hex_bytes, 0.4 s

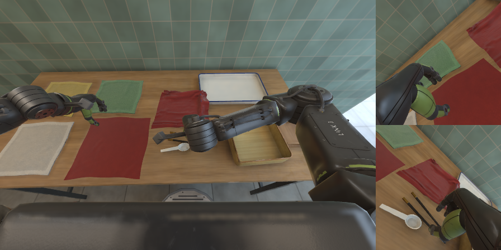R 5 476 259, 1 100 2, -12 -2 99, 20, tips 15 22 125, 15 71 125, 6 44 74, -10 40 66, -21 39 60. L -355 445 329, 0 100 0, 0 0 -100, 55, tips 15 -12 124, 24 -82 125, 7 -82 125, -10 -40 66, -21 -39 60. Base. Head 0 57. Camera 585, 0 84 54, 100 0 0

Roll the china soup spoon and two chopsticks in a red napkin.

9EA7AC984806801763CD88008008008008008008008008008008008008008008007FB8008028008008006E9800800800800800800800800800800800800800800800800800800800800
